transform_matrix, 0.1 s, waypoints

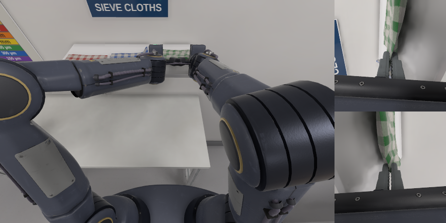R 612 -105 392, 91 1 -41, 41 0 91, 4. L 611 40 392, 91 0 -41, -41 0 -91, 4. Base. Head 0 52. Camera 48 0 748, 61 0 -79, 0 -100 0
right matrix: -0.007 0.413 0.911 0.612 1.000 0.001 0.007 -0.105 0.002 0.911 -0.413 0.392; gripper: 0.004
left matrix: 0.003 -0.408 0.913 0.611 -1.000 0.001 0.004 0.040 -0.002 -0.913 -0.408 0.392; gripper: 0.004
base: 0.000 0.000 0.000
head: 0.001 0.909

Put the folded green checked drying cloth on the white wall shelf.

right matrix: 0.002 0.395 0.919 0.598 1.000 -0.002 -0.001 -0.105 0.002 0.919 -0.395 0.382; gripper: 0.000
left matrix: 0.003 -0.393 0.919 0.597 -1.000 0.000 0.003 0.040 -0.001 -0.919 -0.393 0.382; gripper: 0.000
base: 0.000 -0.001 0.000
head: -0.011 0.906
